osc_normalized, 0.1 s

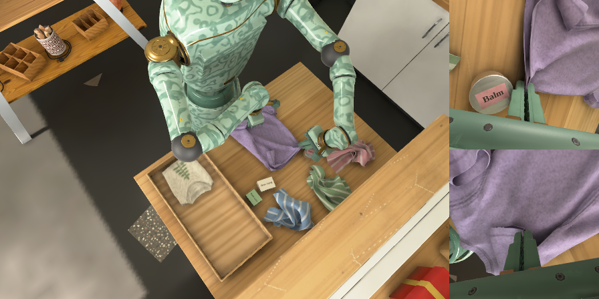R 385 -69 44, 0 0 -100, 96 -28 0, 2. L 583 43 19, -39 -20 -90, -92 -1 40, 3. Base. Camera 699 -430 1011, -28 20 -94, 61 79 -1

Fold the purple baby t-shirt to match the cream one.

[0.007, 0.021, -0.010, -0.001, 0.001, -0.033, 0.97, 0.000, 0.000, 0.000, 0.000, 0.000, 0.000, 0.94, 0.000, 0.000, 0.000]
